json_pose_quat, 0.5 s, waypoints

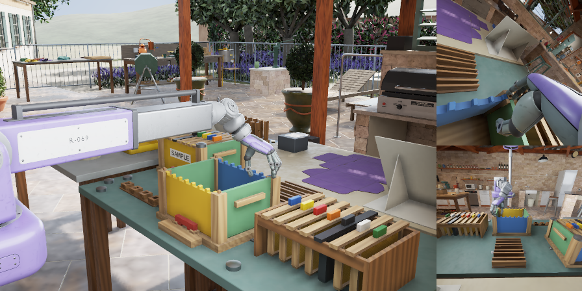R 866 46 964, 2 -2 -100, 71 -71 3, 55, tips 15 13 122, 22 83 123, 3 82 121, -13 83 120, -27 84 106. Base. Camera -96 -875 1398, 63 74 -25, 76 -65 0
{"arm": {"position": [0.866, 0.046, 0.964], "rotation": [0.015, 0.924, 0.382, 0.005], "gripper": 0.055, "thumb": [0.015, 0.013, 0.122], "index": [0.022, 0.083, 0.123], "middle": [0.003, 0.082, 0.121], "ring": [-0.013, 0.083, 0.120], "little": [-0.027, 0.084, 0.106]}, "base": [0.000, 0.000, 0.000]}

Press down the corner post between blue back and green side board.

{"arm": {"position": [0.866, 0.047, 0.965], "rotation": [-0.001, 0.924, 0.383, -0.001], "gripper": 0.037, "thumb": [0.015, 0.023, 0.122], "index": [0.021, 0.073, 0.123], "middle": [0.004, 0.072, 0.123], "ring": [-0.013, 0.073, 0.120], "little": [-0.027, 0.074, 0.108]}}
